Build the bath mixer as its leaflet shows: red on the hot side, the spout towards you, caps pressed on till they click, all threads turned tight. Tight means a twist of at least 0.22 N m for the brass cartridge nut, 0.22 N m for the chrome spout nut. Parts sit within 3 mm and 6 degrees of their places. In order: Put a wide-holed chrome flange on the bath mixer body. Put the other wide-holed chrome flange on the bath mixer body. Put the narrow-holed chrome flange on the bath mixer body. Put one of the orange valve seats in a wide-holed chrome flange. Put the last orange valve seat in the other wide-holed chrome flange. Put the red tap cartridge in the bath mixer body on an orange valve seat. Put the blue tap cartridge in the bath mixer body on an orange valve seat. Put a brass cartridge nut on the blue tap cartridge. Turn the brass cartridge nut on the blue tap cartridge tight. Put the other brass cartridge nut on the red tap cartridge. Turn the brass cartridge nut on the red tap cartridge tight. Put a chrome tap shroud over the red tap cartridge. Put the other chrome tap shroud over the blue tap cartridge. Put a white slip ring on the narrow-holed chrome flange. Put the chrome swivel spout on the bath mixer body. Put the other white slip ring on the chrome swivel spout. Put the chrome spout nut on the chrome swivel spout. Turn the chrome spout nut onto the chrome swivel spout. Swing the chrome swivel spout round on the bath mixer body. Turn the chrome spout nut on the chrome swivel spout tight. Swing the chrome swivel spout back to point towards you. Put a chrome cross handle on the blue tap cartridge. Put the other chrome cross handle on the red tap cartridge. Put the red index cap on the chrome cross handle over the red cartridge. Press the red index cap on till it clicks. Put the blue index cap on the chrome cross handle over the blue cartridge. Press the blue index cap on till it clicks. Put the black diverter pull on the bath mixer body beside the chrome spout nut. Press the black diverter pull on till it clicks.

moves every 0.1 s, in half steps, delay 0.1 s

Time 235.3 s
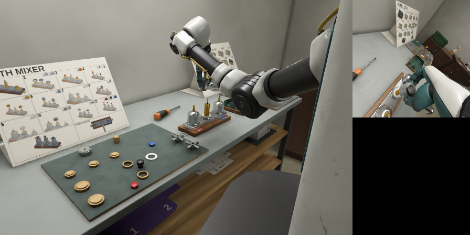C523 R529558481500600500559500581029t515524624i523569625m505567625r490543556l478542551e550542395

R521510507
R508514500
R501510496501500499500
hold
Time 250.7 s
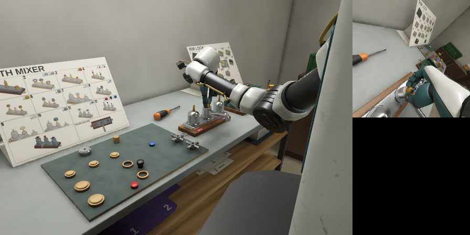C523 R532581483502600502534498594017t515531624i524561626m506565625r490541562l479540556e564550391

Rt500492500i500511499m500505500r500499503l500499503
Rt500494500m500505501r500500502
R500496497t500498500i500503500m500502500
hold
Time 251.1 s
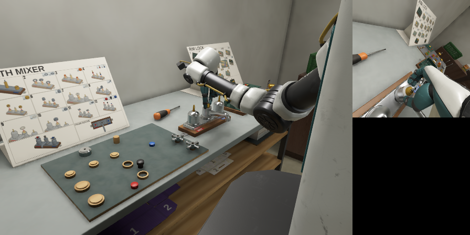C523 R533581484502600501534498594034t515522624i524572625m506572625r490540566l479539559e565550391

Ri500499500
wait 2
R500474497
R497450494t500494500i500507500m500506500
R479432484501496501500t500493500m500507500
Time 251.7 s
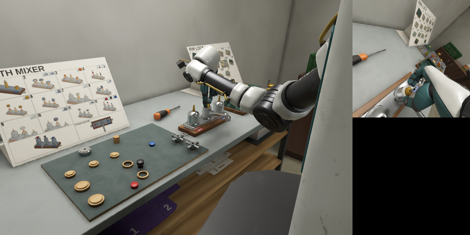C523 R533578484502600502534498594034t515522624i524571625m506572625r490540566l479539559e564550391

R458434469500490500500
R432456455499482501500
R418484446499480501500
R411502442499478501500
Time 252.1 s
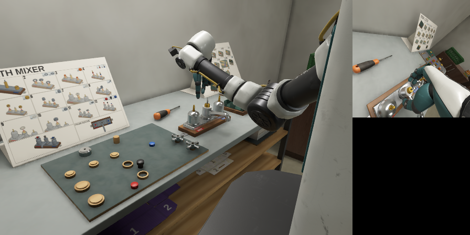C523 R522568477501600502525498597047t515516624i524578625m506578625r490540566l479539559e561549392

R409506441497478503500
R411508442499478501500
R411512442500478500500
R412516441500478500500
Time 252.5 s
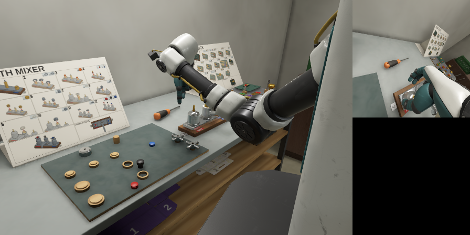C523 R503570465500600501509499600048t515516624i524578625m506579625r490540566l479539559e549555385

R411516442499478501500
R412518444499480501500
R414520442500480500500
R414520442500478500500
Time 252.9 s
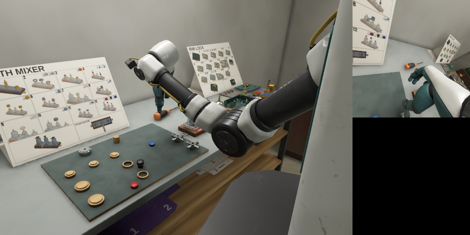C523 R484575453500600500494500600048t515516624i524578625m506579625r490540566l479539559e536559376

R411518442500478500500
R411520442500478500500
R414520442500480500500
R414520442501480501500
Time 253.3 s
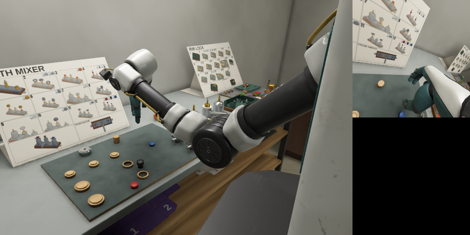C523 R465580441500600500478500598048t515516624i524578625m506579625r490540566l479539559e524560366

R415522444501478501500
R414522445500478500500
R414522445500480500500
R421522446500482503500
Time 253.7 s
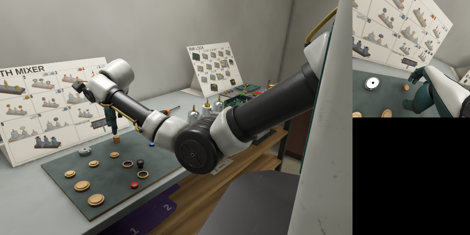C523 R446585430501600500463500593048t515516624i524578625m506579625r490540566l479539559e514558357

R431518453500482503500
R443514461500486500500
R455510469500488500500
R467508476
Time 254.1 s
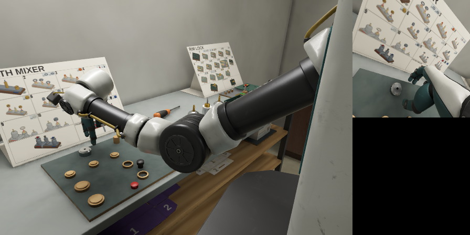C523 R432589421501600500453500588048t515516624i524578625m506579625r490540566l479539559e507553351

R479502484501496501500
hold
R499496496500498500500
hold
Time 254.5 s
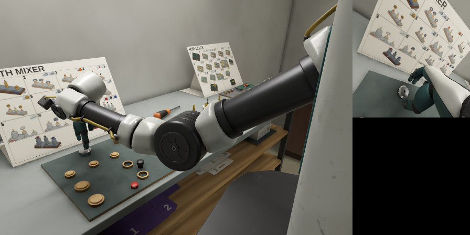C523 R428591419500600500450500586048t515516624i524578625m506579625r490540566l479539559e504551350

hold
hold
R501510499
R500524497
R501532496
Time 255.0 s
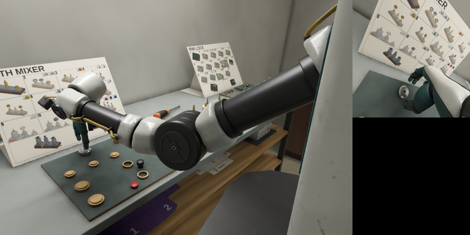C523 R428591419500600500449500586048t515516624i524578625m506579625r490540566l479539559e504551350

R501530496
R500524497
R500516497
R501506499
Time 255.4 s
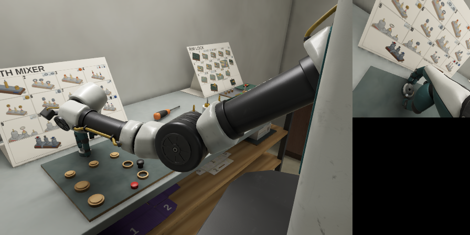C523 R428598418500600500449500586048t515516624i524578625m506579625r490540566l479539559e505552350

hold
hold
Rt500506500i500495500m500495500
hold
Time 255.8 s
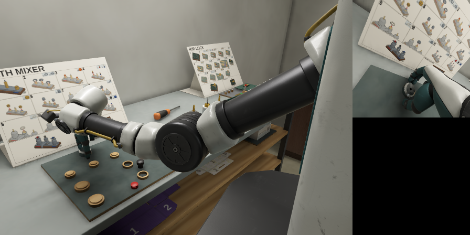C523 R428600419500600500449500586047t515516624i524578625m507578625r490540566l479539559e505552350

Rm500495500
Rt500504500i500496500m500495500
Rt500504500i500496500m500495500
Rt500504500i500496500m500495500
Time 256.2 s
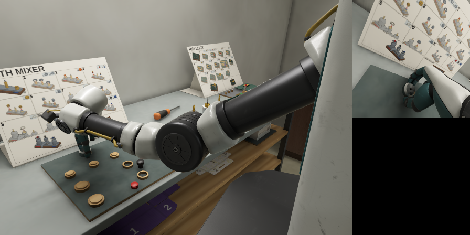C523 R428600419500600500449500586036t515521624i524572625m507572625r490540566l479539559e505552350

Rt500505500i500501500m500495500
Rt500501500i500501500m500499500
Rt501509498i499496499m500496498r500500499
Rt501517496i499492499m499493497r500500497l500500498
R500494497t502521495i499491499m499491497l501500497
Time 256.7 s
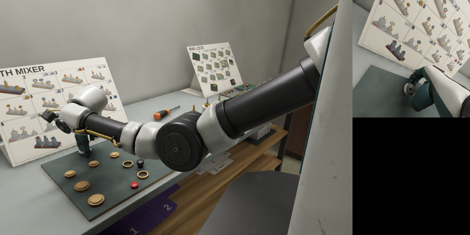C523 R428600419500600500449500586032t515522624i524570625m507569625r490541565l479539559e505552350

R500474497t502522494i499491498m500491497r500500497
R506452500i499490498m500490497r500500497l501501497
R528438514501496501500i498488497m500488496
R557438531500490500500r500500497l500500498
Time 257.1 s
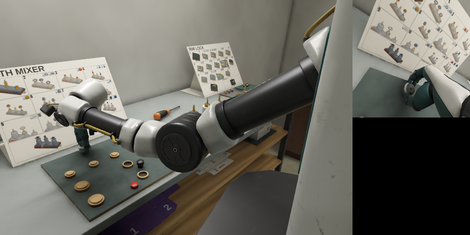C523 R428594419500600500449500586030t515525624i524570625m506569625r491540561l479540555e505552350

R578448546500486500500t501521494r499500497l500500498
R588462554500486500500
R589472552500486500500
R589470552500486500500r500501498l500501498
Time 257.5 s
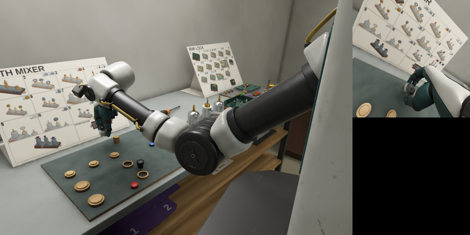C523 R445585429500600500441500581030t515524624i524570625m506568625r490540558l479540553e514558356

R589470552500486500500
R589470552500484500500
R592470552500484500500
R592468552500486500500r500502499l500501499
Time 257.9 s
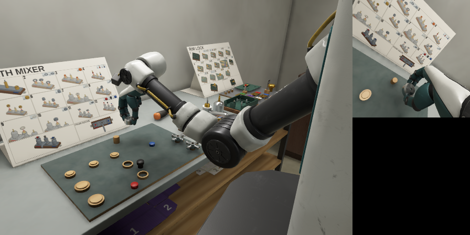C523 R464580441500600500432500574030t515524624i524570625m506568625r490541557l478541551e530562368

R589470552500486500500
R591470554500486500500
R589470552500484500500
R589470552500484500500
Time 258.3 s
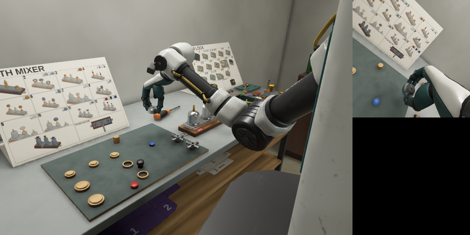C523 R483574452500600500425500566030t515524624i524570625m506568625r490543556l478542551e550558382

R591470554500486500500
R592470552500486500500
R591470551500486500500
R589470552500486500500
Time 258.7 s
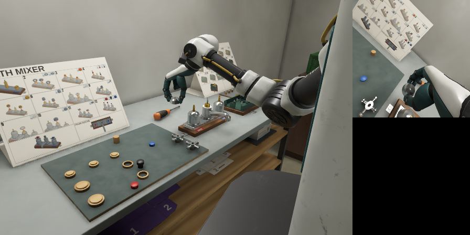C523 R503569464500600500418500557030t515524624i524570625m506568625r490543556l478542551e571547393

R588470551500486500500
R588470551500484500500
R585472548500484500500t500521494m500489497
R576478542500486500500
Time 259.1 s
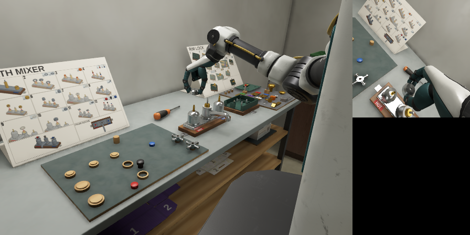C523 R521564476500600500412500548030t515524624i524570625m506568625r490543556l478542551e584533399

R562488534500490500500
R545498523500494500500
R524508510
R510512501
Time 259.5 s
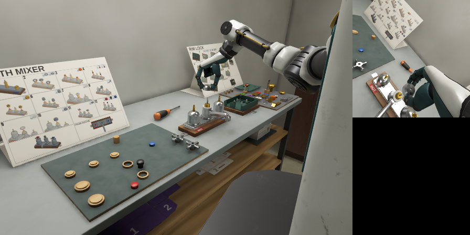C523 R533563483500600500409500542030t514524624i524570625m506569626r490543556l478542551e584527401

R501508496
hold
hold
hold
hold
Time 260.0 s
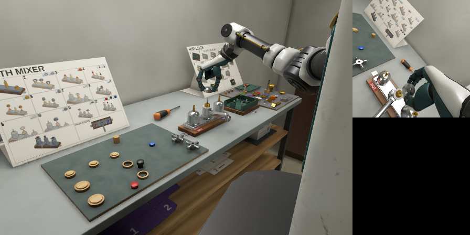C523 R534565483500600500409500542030t514524624i524570625m506569626r490543556l478542551e584528401

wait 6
R500494494
hold
hold
hold
R501512496501500501500t503521494m500488495
R501528496
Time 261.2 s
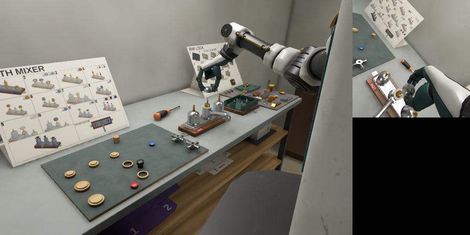C523 R533565483500600500409500542030t514524624i524570625m506569626r490543556l478542551e584528401

R501530496
R500522494501500501500
R500516494
R500512494
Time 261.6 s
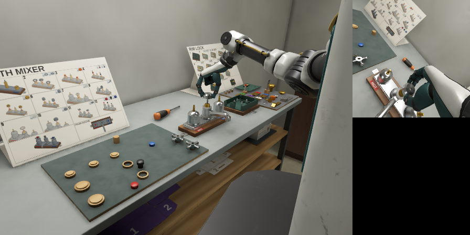C523 R533572483499600501409499542030t515524624i524570625m506568625r490543556l478542551e585530400

R500514497
R500518497
R500518497
R501518496t500521494m500489496
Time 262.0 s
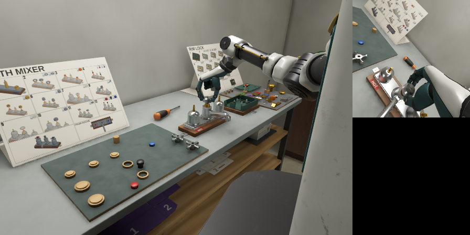C523 R533576483499600501409499542030t515524624i524570625m506568625r490543556l478542551e584531399

R500516494
R500514494
R500506494
hold
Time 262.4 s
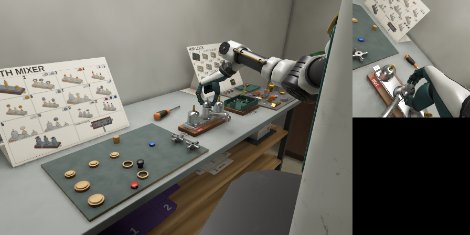C523 R533580483499600501409499542030t514524624i524569625m507568625r490543556l478542551e583533399

hold
R501498496500528500500
R501498496500556500500
R501498496500568500500t503521494m499489496
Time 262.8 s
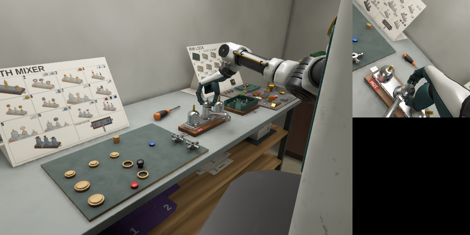C523 R533580483499600501416499554030t513524624i524569625m507568625r490543556l478542551e585533398

R501498496500570500500
R501498496500574500500
R500498497500578500500
R500498497500590500500t504521495
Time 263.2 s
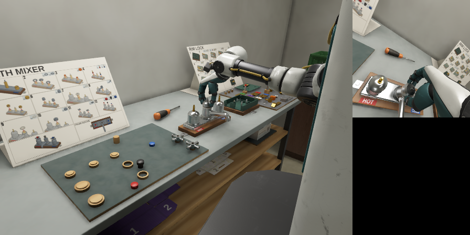C523 R533580483499600501453499588030t513524624i524569625m506569625r490543556l478542551e591537394

R500498497501600499500
R500498497501604499500
R500498497500606500500
R500498497499606499500
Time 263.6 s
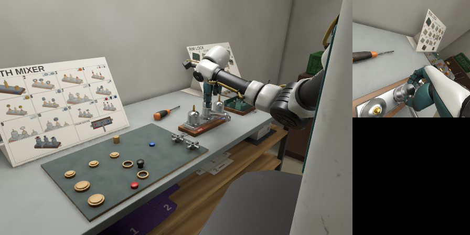C523 R534580483499600501522499598030t515524624i524569625m506568625r490543556l478542551e575548391

R499496496500600497500
R499496496500580497500t503521494i499490497m500491497
R501496496500564497500
R501496496500558500500t503520495
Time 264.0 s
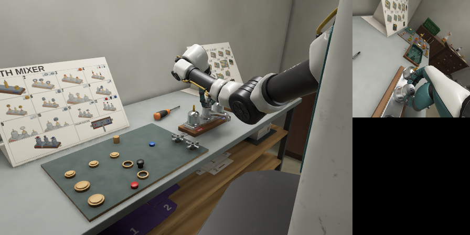C523 R534580483500600501577499564030t514523624i524568625m506568625r490543556l478542551e549546393

R500496494500544500500t502510498i499495499m500495499
Rt500500501i499500500m499500500
R501496496501492499500t500498500i500502500m500502500
R501498496500464500500t500496500i500504500m500504500
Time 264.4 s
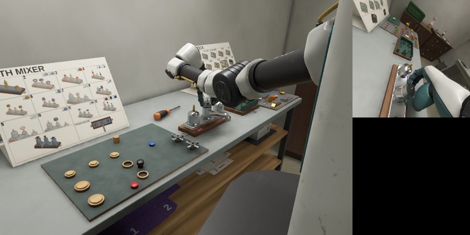C523 R533580483501600500590499544032t514522625i524570625m506569626r490543556l478542551e538536395

R501498496500448500500
R501494496500442500500
R503494497500426500500r500499502l500499502
R503494497501406501500t501500500m500501500r500499504l500499503
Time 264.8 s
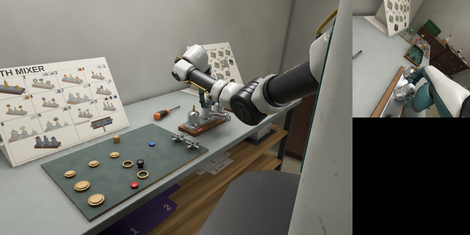C523 R533580483501600500567499574039t514519625i524573625m506573626r490543556l478542551e549546392

R503496497501392501500t501501500r500497505l501498506
R501494496500390500500r500499506l500499504
R500494497500392500500l500500502
R497494497500398503500r500501503l500500502
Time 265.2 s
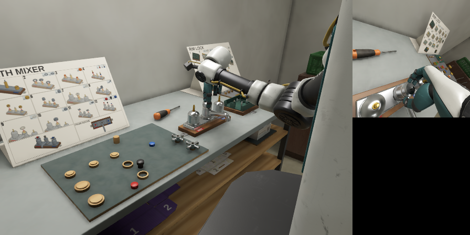C523 R534580483501600501496499600039t515520625i524573625m506573626r490540562l478540556e577548392

R499494499500408503500r500500502
R501492499500420503500r500500502
R503494500500428503500l501500502
R501494501501432501500r500499501
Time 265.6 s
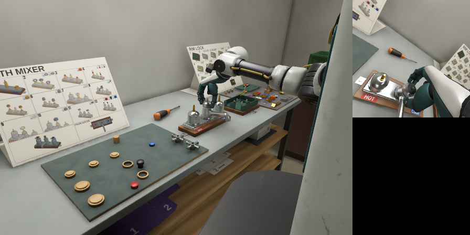C523 R534580483500600501436499577039t515520625i524573625m506574626r490541565l478540558e592536395

R500496500500438500500
R500496497500440500500l500499501
R500496497500440500500
R499496496501452501500t500506500i500496500m500494500
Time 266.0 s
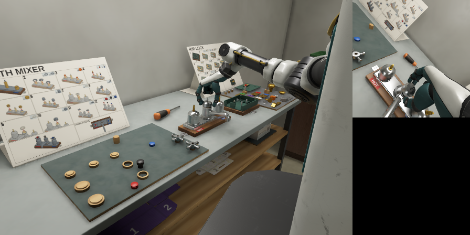C523 R534580483499600501409499541039t515520625i524573625m506574626r490540566l479539560e584533398

R499496493500476500500
R503496494501504499500t500501500i500496500
R504496496500534500500t500504499i499500500m500498499
R504496496500554500500t501513497i499496499m500494497r500501498l500501498
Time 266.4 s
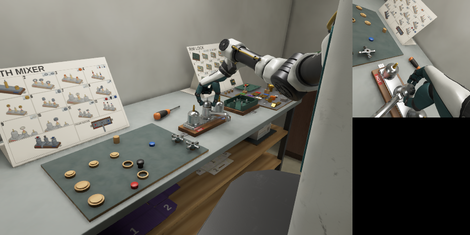C523 R533580483499600501405499532034t514521625i524570625m506570626r490540566l479539560e577532401

R503494494500560500500t502521495i499493498m500490496r500500497l501500497
R500494494500564500500t503521494i499490497m500488495l501500497
R499494496501568501500i499489498m500487496r500500497l501501497
R499494496503570500500r500500497l501500497
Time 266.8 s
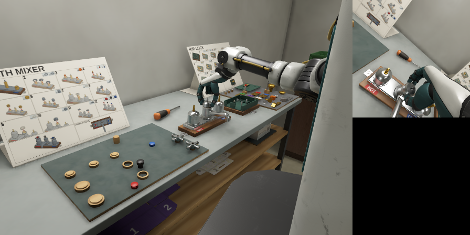C523 R534580483499600500428499569030t514525624i524570625m506570625r491540563l479539557e590534396

R499494496501574499500l500500498
R500494497500586500500r500500497l500500498
R500494497500596500500
R500494497500604500500i498490497r500501497l500501498
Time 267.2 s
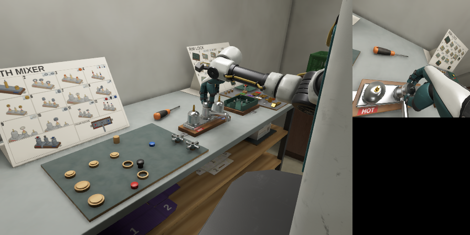C523 R534580483500600501478499598030t515525624i525570625m506569626r491540560l479540554e588541393

R500494497500608500500
R500494497500612500500
R500494497499608499500t502522494m499490496r499501499l500501499
R500494497500586497500
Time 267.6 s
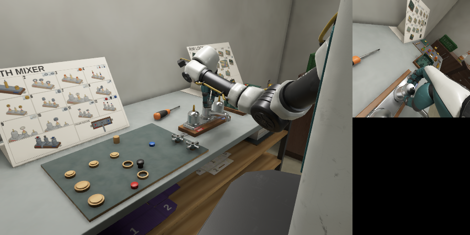C523 R534580483499600501554499584030t515524624i524569625m506568625r491541557l479540552e563550391

R500494497500566497500
R501494496499558499500r500501499l500501499
R501492496500548500500
R501492496501526499500
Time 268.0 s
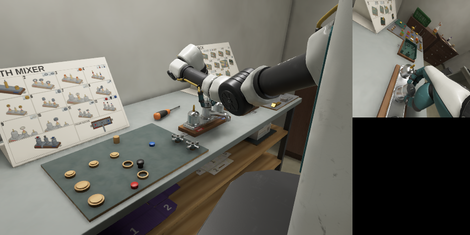C523 R533580483500600500585499553030t514524624i524569625m505568625r490542557l478541552e542540394

hold
R503492494500500500500
hold
hold
Rt502513497i499495499m500494498r500501500
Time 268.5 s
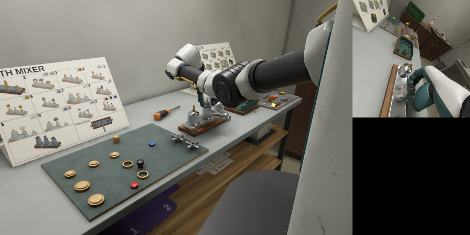C523 R533580483501600500590499543030t514524624i524569625m505569625r490542556l478542551e538536395

R501496496500498500500t500502500i500499500m500499500r500501500
R501508496500494500500t500498500i500502500m500502500r500499500
R501520496500492500500t500496500i500504500m500504500r500499500
R500526494499492501500t500496500i500506500m500506500r500499501l500499501
R501520496500494503500t501496500r500498503
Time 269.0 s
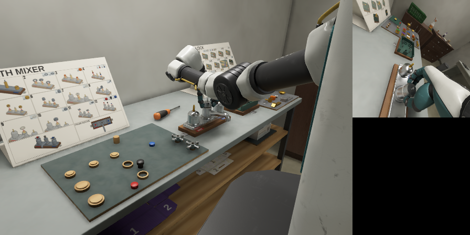C523 R534582483501600500589499546035t514521624i524571625m505571625r490542556l478542551e538537394

R501508496500496503500t501498500m501503500r500499506l501498505
R501500496500498500500l500499503
Rr500500503l501499506
Rt500506500i499496500m500495500r500500505l500499505
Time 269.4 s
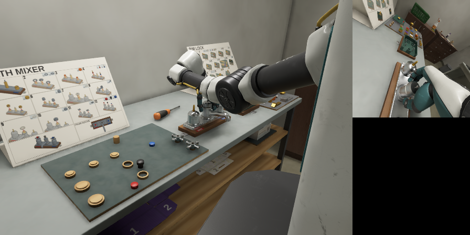C523 R534586483500600500587500549043t515518624i524575625m506575626r490540561l478540555e540539394

hold
Ri500496500m500495500
Rt500499500i500496500m500495500
R501494496i500496500
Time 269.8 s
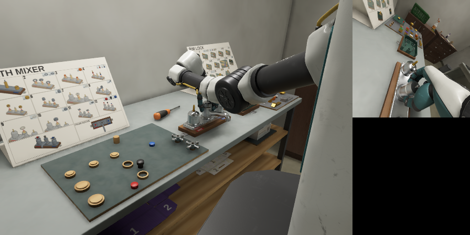C523 R533586483500600500587500549034t515522624i524572625m506571626r490540566l478539560e539539394

Rt501504499i500499500m500498499
Rt501513497i499496499m500495497r500500498l501500498
Rt502521495i499493498m500491496r500500497
R501494496501496501500t502521495i499491498m500490497l501501497
